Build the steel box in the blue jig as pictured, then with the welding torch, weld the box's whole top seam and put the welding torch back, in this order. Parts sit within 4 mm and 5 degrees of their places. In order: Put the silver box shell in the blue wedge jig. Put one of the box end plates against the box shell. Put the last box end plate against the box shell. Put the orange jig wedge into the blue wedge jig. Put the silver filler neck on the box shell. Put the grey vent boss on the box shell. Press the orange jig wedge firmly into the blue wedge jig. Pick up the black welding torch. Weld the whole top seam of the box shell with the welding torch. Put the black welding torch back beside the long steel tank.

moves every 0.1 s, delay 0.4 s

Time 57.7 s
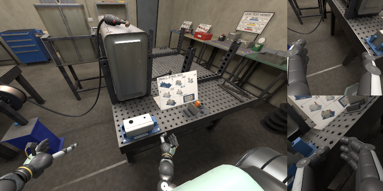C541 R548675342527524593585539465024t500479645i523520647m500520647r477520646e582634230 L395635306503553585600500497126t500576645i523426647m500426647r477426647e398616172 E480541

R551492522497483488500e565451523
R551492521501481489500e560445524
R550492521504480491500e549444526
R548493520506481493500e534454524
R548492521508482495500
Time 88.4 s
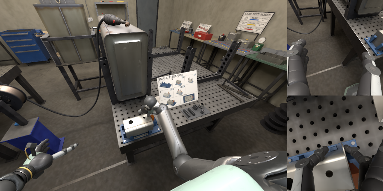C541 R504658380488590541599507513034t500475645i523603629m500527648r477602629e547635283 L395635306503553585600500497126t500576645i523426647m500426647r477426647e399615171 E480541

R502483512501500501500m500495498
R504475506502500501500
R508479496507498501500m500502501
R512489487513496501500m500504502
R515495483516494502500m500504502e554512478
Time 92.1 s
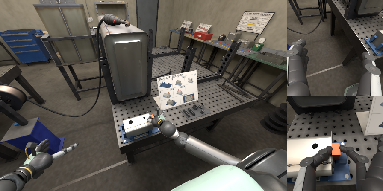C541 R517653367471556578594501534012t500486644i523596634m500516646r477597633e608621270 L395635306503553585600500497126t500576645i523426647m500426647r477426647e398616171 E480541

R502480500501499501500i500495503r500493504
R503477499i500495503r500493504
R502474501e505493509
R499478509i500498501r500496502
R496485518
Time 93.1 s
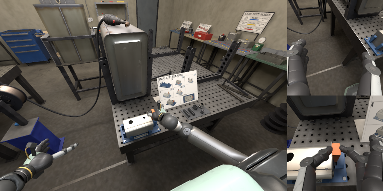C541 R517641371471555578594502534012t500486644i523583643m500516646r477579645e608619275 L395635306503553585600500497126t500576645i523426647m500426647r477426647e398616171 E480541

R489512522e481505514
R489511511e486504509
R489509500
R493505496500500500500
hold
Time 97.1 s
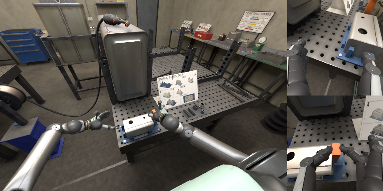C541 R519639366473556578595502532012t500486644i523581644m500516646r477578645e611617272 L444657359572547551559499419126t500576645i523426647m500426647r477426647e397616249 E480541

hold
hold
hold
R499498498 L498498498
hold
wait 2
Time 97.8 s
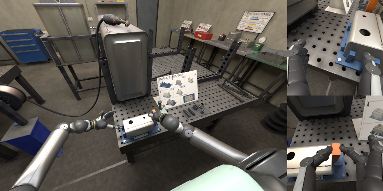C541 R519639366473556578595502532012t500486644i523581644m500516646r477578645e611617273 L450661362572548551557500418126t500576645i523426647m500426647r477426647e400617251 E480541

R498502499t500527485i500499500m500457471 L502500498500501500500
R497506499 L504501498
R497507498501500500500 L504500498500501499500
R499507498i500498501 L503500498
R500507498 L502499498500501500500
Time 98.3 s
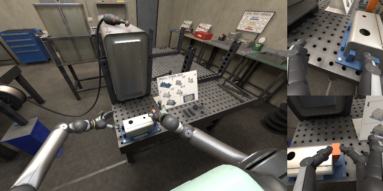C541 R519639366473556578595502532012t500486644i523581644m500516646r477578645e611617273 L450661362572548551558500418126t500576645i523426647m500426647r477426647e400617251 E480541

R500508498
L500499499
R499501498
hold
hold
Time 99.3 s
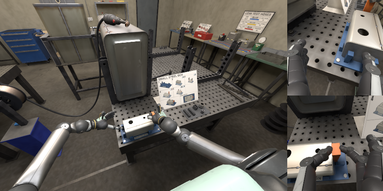C541 R517645366473556579595501532012t500486644i523578645m500516646r477578645e609618272 L452661361573547549556500417126t500576645i523426647m500426647r477426647e401617252 E480541

hold
hold
hold
R500499499 L503499499
R499500499499500499500 L505499500
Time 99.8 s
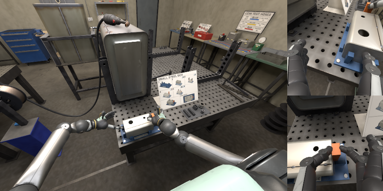C541 R517649366473556578595501532012t500486644i523578645m500516646r477578645e609619272 L452661362573547550557500418126t500576645i523426647m500426647r477426647e401617252 E480541

L505499500
L506499501500501500500
hold
hold
hold
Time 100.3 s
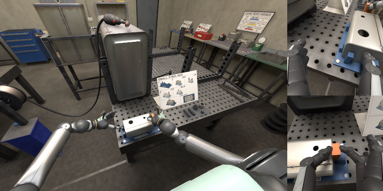C541 R517650366474557578595500532012t500486644i523578645m500516646r477578645e609619272 L453661362573548549556500417126t500576645i523426647m500426647r477426647e402617252 E480541

L492499495500498500500
L481497490
R500498498 L471490487500498500500
L467481486
L466477486
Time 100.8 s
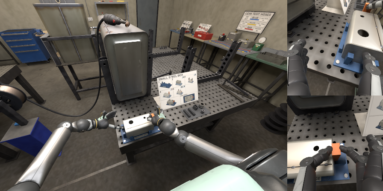C541 R517650366474557578595500532012t500486644i523578645m500516646r477578645e609619272 L453661362574548548555500416126t500576645i523426647m500426647r477426647e402616253 E480541

L467476487
L467475487
L469477487
L474481489
L483487492
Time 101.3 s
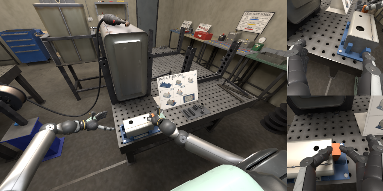C541 R517650366474557578595500532012t500486644i523578645m500516646r477578645e609619272 L437654356572548550557500418126t500576645i523426647m500426647r477426647e394615247 E480541

L491492496
hold
hold
hold
hold
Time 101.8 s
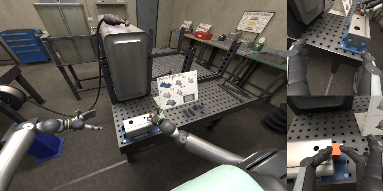C541 R517650366474557578595500532012t500486644i523578645m500516646r477578645e609619272 L424644351572548550557499418126t500576645i523426647m500426647r477426647e386610242 E480541

hold
L501500499
hold
L501499499
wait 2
R501500498499500500500t500525486i500499500m500459474
R501502498498500501500t500520490m500465480
R501502499498500502500t500517492m500470484
R501503499498500501500t500515494m500473487
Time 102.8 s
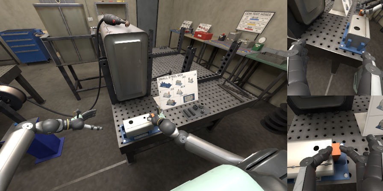C541 R517650366474557578595500532012t500486644i523578645m500516646r477578645e608619272 L424644351572548550557499418126t500576645i523426647m500426647r477426647e385609242 E480541

Rt500513495m500476489
Rt500512495m500478490
Rt500512495m500479491
Rt500511496m500480492
Rm500481492
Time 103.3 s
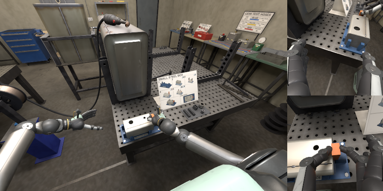C541 R517651366473559576595503532013t500485644i523577645m500516646r477578645e609619271 L424644351572548550557499418126t500576645i523426647m500426647r477426647e385609242 E480541

R500501499t500510496
R500502499m500482492
hold
Rm500482493
hold
Rm500483493
Rt500508497m500487495
Rt500503499m500495498
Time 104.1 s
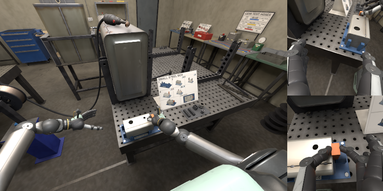C541 R517652366473559576595503532014t500484645i523577645m500516646r477578645e608620271 L424644351572548550557499418126t500576645i523426647m500426647r477426647e385609242 E480541

R500498499t500499500m500501500
hold
R500499499500500501500t500499500
Rt500499500m500500499
Rt500497500m500502500
Rt500492500i500508496m500506500r500508496
R500499499t500493500i500516491m500506500r500516491
Ri500517491m500503500r500517490
Rt500498500i500516489r500515490
R501497499t500498500i500511492m500501500r500510493
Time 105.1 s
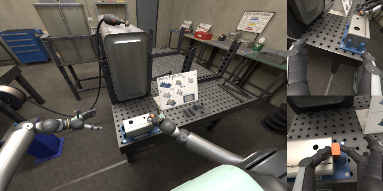C541 R517652366472559576595504532018t500482645i523577645m500518646r477578645e608620271 L424644351572548550557499418126t500576645i523426647m500426647r477426647e385609242 E480541

R501485499t500495500i500507494m500504500r500507495
R504475500500501500500t500492500m500508500e502497506
R519480506501507499500t500491500i500501499m500508500e506493505
R536492513502513499500m500506500r500502498e509491502
R545500516503516498500i500504496e510491502
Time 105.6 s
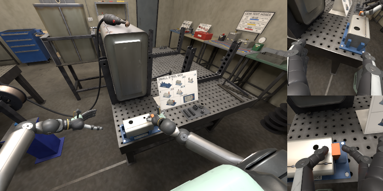C541 R517651366472559576595504532031t500475645i523599633m500524647r477599632e609619271 L424644351572548550557499418126t500576645i523426647m500426647r477426647e385609242 E480541

R547504517502517498500i500503497e508491506
R549506517501518497500i500503497e505492510
R548506516501519496500i500502498e502492515
R546506515499519495500e499493518
R548505516498519495500e498493519
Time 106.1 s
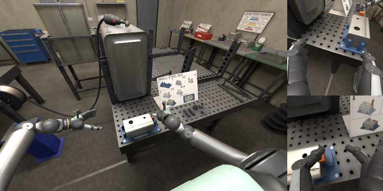C541 R530644371485557581599502517049t500466645i523600631m500532647r477601631e613616272 L424644351572548550557499418126t500576645i523426647m500426647r477426647e385609242 E480541

R548505516497519496500
R547504516496518497500
R547504517496517498500
R547504518497516500500
R547504519497515501500
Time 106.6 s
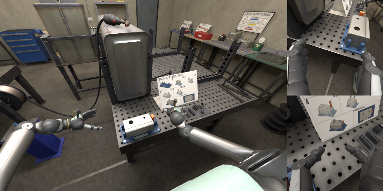C541 R554648379514558580599496486050t500465645i523599632m500533647r477601631e615611278 L424644351572548550557499418126t500576645i523426647m500426647r477426647e385609242 E480541

R547504519498514502500
R547504519499513503500e480515501
R547505520500511504500e479513504
R547506520500510504500e479510508
R546506520501509504500e481507513
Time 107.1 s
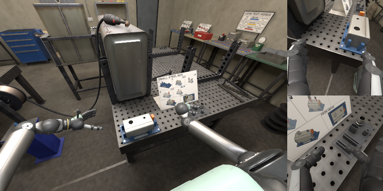C541 R582651390540563566589491455050t500465645i523599632m500533647r477601631e608618278 L424644351572548550557499418126t500576645i523426647m500426647r477426647e385609242 E480541

R546507520502508504500e483504516
R545508520502507503500e487499519
R545509520502506502500e491494523
R544512520502505501500e494491524
R534520516
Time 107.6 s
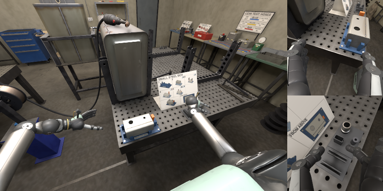C541 R608655401548567556578497437050t500465645i523599632m500533647r477601631e596624281 L424644351572548550557499418126t500576645i523426647m500426647r477426647e385609242 E480541

R523526512501501500500
R514524508501501500500
R506517504
R501508501
hold
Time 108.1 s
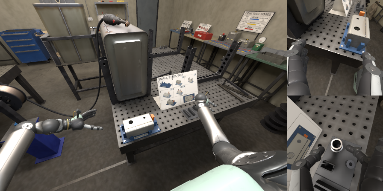C541 R631663412551568552571501430050t500465645i523599632m500533647r477601631e591622291 L424644351572548550557499418126t500576645i523426647m500426647r477426647e385609242 E480541

R500498499
hold
Rt500502500m500498500r500502498
R499499499t500505500m500495500
R499500500t500505500
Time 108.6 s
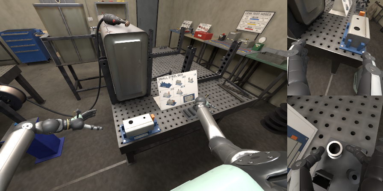C541 R635672414552568552570501429050t500465645i523599632m500533647r477601631e589620296 L424644351572548550557499418126t500576645i523426647m500426647r477426647e385609242 E480541

Rt500505500m500495500
Rt500506500m500495500
Rt500506500m500495500
Rt500506500m500495500
Rt500501500m500499500
Rt500504498m500494498r500502498
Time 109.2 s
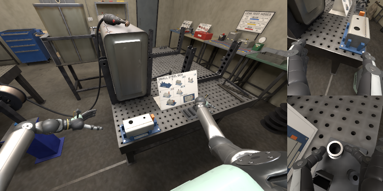C541 R635672415552568552570501429042t500469645i523599632m500529647r477600631e589620296 L424644351572548550557499418126t500576645i523426647m500426647r477426647e385609242 E480541

Rt500508497i500499500m500488496r500499501
Rt500510497i500496503m500484495r500495504
Ri500494504r500493505
Rt500510497i500496503r500493505
Ri500498501r500493505
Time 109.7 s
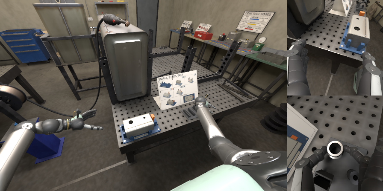C541 R635672415552568552570501429033t500474645i523599632m500525647r477600632e589620296 L424644351572548550557499418126t500576645i523426647m500426647r477426647e385609242 E480541

Rr500493504
Ri500501500r500493504
hold
Rr500494503
Ri500499500r500494503
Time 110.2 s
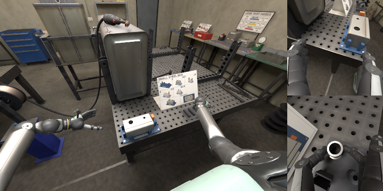C541 R635672415552568552570501429031t500475645i523588641m500524646r477590639e589620296 L424644351572548550557499418126t500576645i523426647m500426647r477426647e385609242 E480541

hold
Ri500496502r500496502
R499490499i500495503
R499477499
R491466501500497496500e509497496
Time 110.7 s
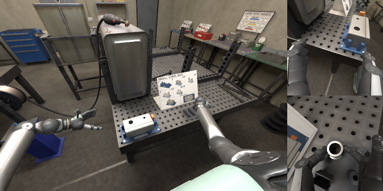C541 R635672415552568552570501429031t500475645i523587641m500524646r477581644e589620296 L424644351572548550557499418126t500576645i523426647m500426647r477426647e385609242 E480541

R476464505500491490500
R464468505499486486500
R456474503499482484500
R454480496499481484500
R454484489499480485500e522496482
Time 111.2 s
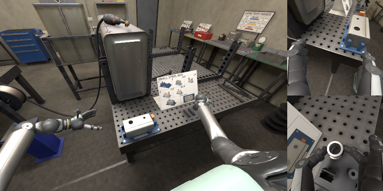C541 R632662415553566554573498432031t500475645i523582644m500524646r477578645e591620294 L424644350572548550557499418126t500576645i523426647m500426647r477426647e385609242 E480541

R453487481499479487500e525494478
R453490474499478489500e525494475
R456492471499478491500e523493474
R458493469499478492500e522492474
R458494467499479493500e521490475
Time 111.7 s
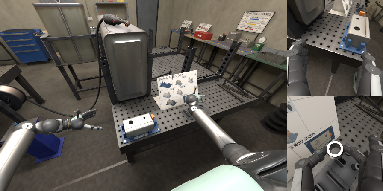C541 R611651415549553569587476456031t500475645i523582644m500524646r477578645e600619287 L424644350572548550557499418126t500576645i523426647m500426647r477426647e385609242 E480541

R458495465498479495500e521489476
R459494464498479496500e520487477
R461493465498479497500e518486480
R461494466498479498500e517484483
R462493467498480500500e516483488
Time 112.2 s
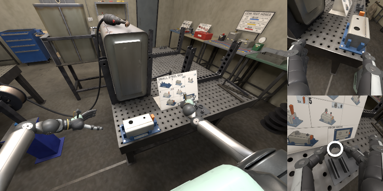C541 R583647398524548584591459497031t500475645i523582644m500524646r477578645e613615273 L424644351572548550557499418126t500576645i523426647m500426647r477426647e385609242 E480541

R461492468497480501500e515482493
R461492471496480501500e513482499
R461491474495481502500e511482506
R461490476495481503500e510481513
R461490478494481503500e507482520
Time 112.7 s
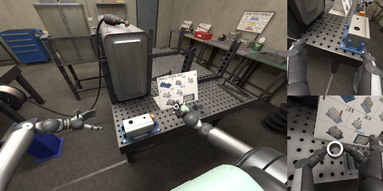C541 R561644380493551586583456533031t500475645i523582644m500524646r477578645e624606262 L424644351572548550557499418126t500576645i523426647m500426647r477426647e385609242 E480541

R460490481493482504500e503485526
R458490484492483504500e498490531
R458490487492483504500
R456490489491483504500
R454491491490484504500
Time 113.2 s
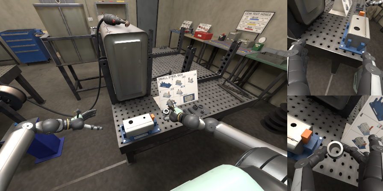C541 R539640366462557573568463564031t500475645i523582644m500524646r477578645e629597266 L424644351572548550557499418126t500576645i523426647m500426647r477426647e385609242 E480541

R452493494490485504500
R448494495490484503500
R447498495490485502500
R446501496491486502500
R448506496491487502500
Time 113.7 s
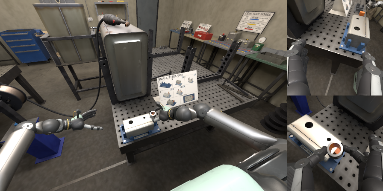C541 R514636359439563548547480586031t500475645i523582644m500524646r477578645e624597283 L424644351572548550557499418126t500576645i523426647m500426647r477426647e385609242 E480541

R451512495492488501500
R463518496495492500500
R482522497498496500500
R496517498
R501507499
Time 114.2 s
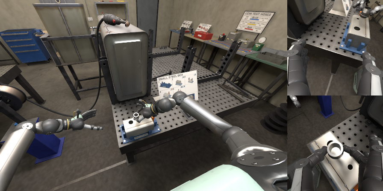C541 R486638357428567519522497597031t500475645i523582644m500524646r477578645e601608302 L424644351572548550557499418126t500576645i523426647m500426647r477426647e385609242 E480541

hold
hold
hold
R501499499
hold
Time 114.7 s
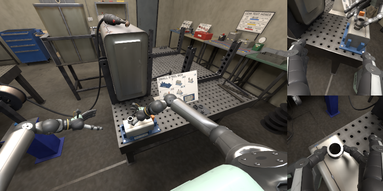C541 R478646356427567512517500599031t500475645i523582644m500524646r477578645e591612305 L424644350572548550557499418126t500576645i523426647m500426647r477426647e385609242 E480541

R502500499
R502500499
hold
hold
hold
R500499499
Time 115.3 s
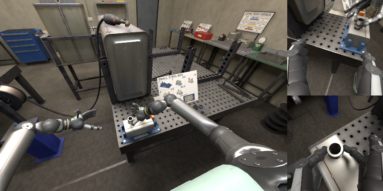C541 R478647356427567513517500599031t500475645i523582644m500524646r477578645e591612305 L424644351572548550557499418126t500576645i523426647m500426647r477426647e385609242 E480541

R499500499500500501500
hold
R500501499
R501503500
R501504499
R501504499
R500503499
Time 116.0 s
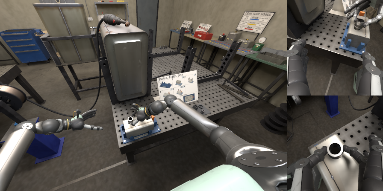C541 R478647356427567512517500599031t500475645i523582644m500524646r477578645e591612305 L424644351572548550557499418126t500576645i523426647m500426647r477426647e385609242 E480541

R500503499
hold
R501500499
hold
hold
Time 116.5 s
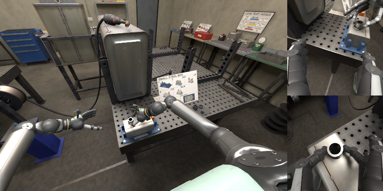C541 R478649356426567513517500599031t500475645i523582644m500524646r477578645e591613304 L424644351572548550557499418126t500576645i523426647m500426647r477426647e385609242 E480541

Rt500505499m500492498
R500498499t500499500m500499500
Rm500501500
hold
Rt500499500m500501500
hold
R501499499t500495500i500501499m500504500r500502499
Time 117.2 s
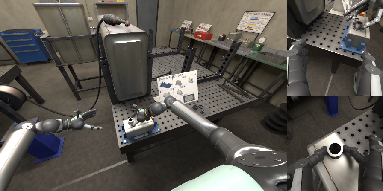C541 R478650356427567513517500599033t500474645i523582644m500525647r477578645e591613304 L424644351572548550557499418126t500576645i523426647m500426647r477426647e385609242 E480541

Ri500511493r500513493
Ri500515490r500518489
Ri500513491r500518488
R501497499t500502500i500512490m500498500r500514489
R501484499i500507494m500495499r500508494
R505471500t500506499i500501499m500490498r500501500
R521470502500502500500t500501500i500503498m500499500r500502499
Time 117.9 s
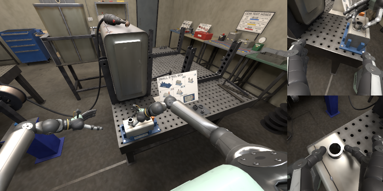C541 R478650356427567513517500599043t500469645i523590639m500530647r477588640e591613304 L424644351572548550557499418126t500576645i523426647m500426647r477426647e385609242 E480541

R539476504499503499500
R550481505499504499500
R552483506499504500500
R551484506499503499500r500502498
R552485507499503498500
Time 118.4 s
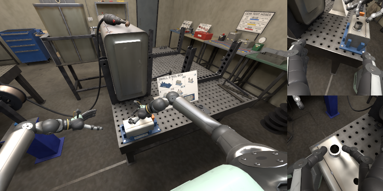C541 R482641357427567514518500598033t500472644i523601631m500523646r477601631e595610305 L424644351572548550557499418126t500576645i523426647m500426647r477426647e386609242 E480541

R552486508499504498500
R552488507499504498500
R553489507500504497500
R552492507500505497500
R552494507500506496500e524467482
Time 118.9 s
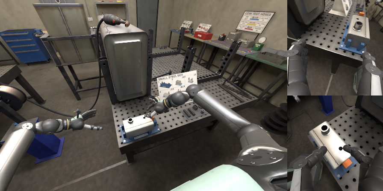C541 R506632360429568517524501597038t500471645i523603629m500527647r477601631e613597299 L424644351572548550557499418126t500576645i523426647m500426647r477426647e385609242 E480541

R552497507501506496500e520472481
R552500507502507496500e513491479
R553504506502509495500e507507478
R551507506502511495500
R550510506503513495500
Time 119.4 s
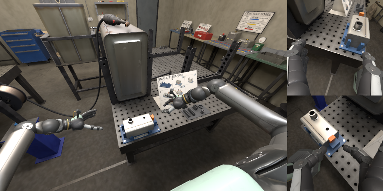C541 R538627365435572523534500594038t500471645i523603629m500527647r477601631e629580289 L424644351572548550557499418126t500576645i523426647m500426647r477426647e385609242 E480541

R550514506504515495500
R549517506505516496500
R549520507505518497500
R547522508505520497500
R544523509505521498500
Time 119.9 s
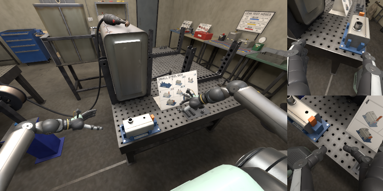C541 R567630370446576537550493586038t500471645i523603629m500527647r477601631e633584276 L424644351572548550557499418126t500576645i523426647m500426647r477426647e385609242 E480541

R543525510505522500500
R544526512505523502500
R543526514505523504500
R541525517504523505500
R540525520503523507500
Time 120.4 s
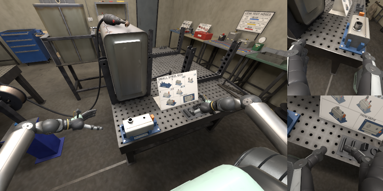C541 R593641376466574558575484564038t500471645i523603629m500527647r477601631e630596261 L423644351572548550557499418126t500576645i523426647m500426647r477426647e385609242 E480541

R538523524502523508500
R536524525500522509500
R527528524499517508500
R516532520500511506500
R506528513500506503500e490505519
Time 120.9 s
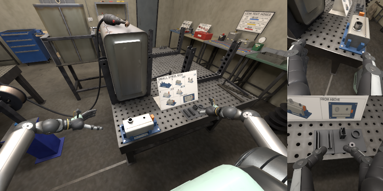C541 R618655385488568573596489526038t500471645i523603629m500527647r477601631e623608257 L423644351572548550557499418126t500576645i523426647m500426647r477426647e385609243 E480541

R500521507
R497509503
hold
hold
hold
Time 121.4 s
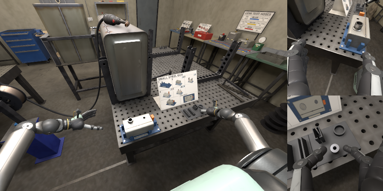C541 R632671396499568573600501500038t500471645i523603629m500527647r477601631e616612269 L423644351572548550557499418126t500576645i523426647m500426647r477426647e385609242 E480541

hold
hold
R498498499
hold
hold
R499498499
